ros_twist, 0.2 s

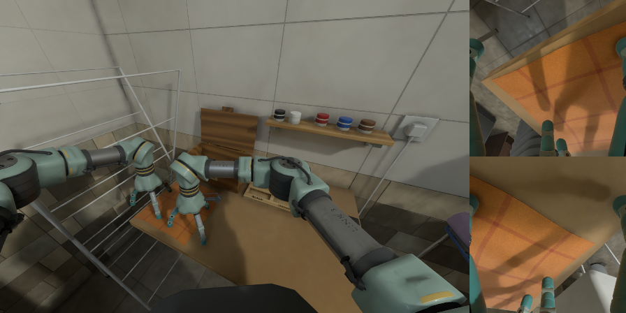R 464 124 20, -8 5 -100, -88 47 10, 142, tips 0 -86 145, 71 41 146, -71 41 146. L 568 302 21, -9 5 -99, 87 -47 -10, 142, tips 0 85 145, 71 -41 146, -71 -41 147. Base. Head -3 33. Camera 116 -4 534, 83 -5 -55, -6 -100 0

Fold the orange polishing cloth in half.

right_twist: {linear: {x: -0.008, y: 0.004, z: -0.003}, angular: {x: 0.00, y: 0.00, z: 0.00}}
right_gripper: {position: 0.135}
right_thumb: {thumb_x: 0.000, thumb_y: 0.008, thumb_z: 0.002}
right_index: {index_x: 0.000, index_y: 0.000, index_z: 0.000}
right_middle: {middle_x: 0.000, middle_y: 0.000, middle_z: 0.000}
left_twist: {linear: {x: -0.008, y: 0.005, z: -0.001}, angular: {x: 0.00, y: 0.00, z: 0.00}}
left_gripper: {position: 0.134}
left_thumb: {thumb_x: 0.000, thumb_y: -0.006, thumb_z: 0.001}
left_index: {index_x: 0.000, index_y: 0.000, index_z: 0.000}
left_middle: {middle_x: 0.000, middle_y: 0.000, middle_z: 0.000}
cmd_vel: {linear: {x: 0.000, y: 0.000}, angular: {z: 0.00}}
head: {pan: 0.00, tilt: 0.00}
